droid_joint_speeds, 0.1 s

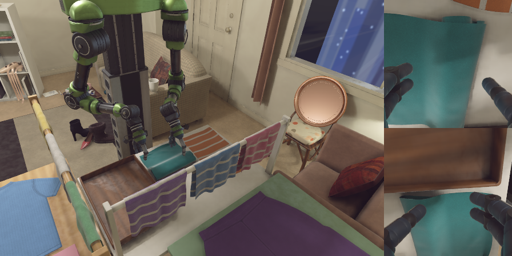R joints -30 -34 132 -23 -60 -146, 309 -138 109, 7 0 -100, -100 0 -7, 57, tips 0 -38 146, 12 37 147, -12 37 147. L joints -41 -21 120 -32 -64 -134, 362 62 87, 12 0 -99, 99 0 12, 92, tips 0 55 146, 12 -54 147, -12 -54 147. Torso joints 661. Base. Camera 1213 -531 1004, -63 50 -59, 60 80 5

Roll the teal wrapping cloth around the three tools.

[0.08, 0.02, 0.01, 0.05, 0.04, -0.09, 0.53, 0.000, 0.000, 0.000, 0.000, 0.000, 0.000, 0.000, 0.000, 0.000, 0.06, 0.01, -0.05, 0.01, 0.15, 0.03, 0.21, 0.000, 0.018, 0.000, 0.000, -0.019, 0.000, 0.000, -0.010, 0.001, 0.000, 0.000, 0.000, 0.00]
